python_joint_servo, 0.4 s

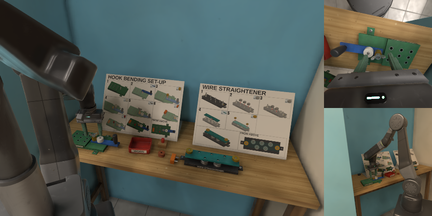R joints 7 21 100 0 58 -166, 438 -116 63, 0 0 -100, 37 93 0, 57. Torso joints 377. Base. Camera -418 -97 659, 80 -35 -50, -39 -92 1
arm.servo_j([0.129, 0.368, 1.753, -0.005, 1.019, -2.890])
arm.gripper.move(0.057)
torso.move(0.377)
base.move(0.000, 0.000, 0.000)

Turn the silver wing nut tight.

arm.servo_j([0.133, 0.367, 1.752, 0.004, 1.016, -2.919])
arm.gripper.move(0.031)
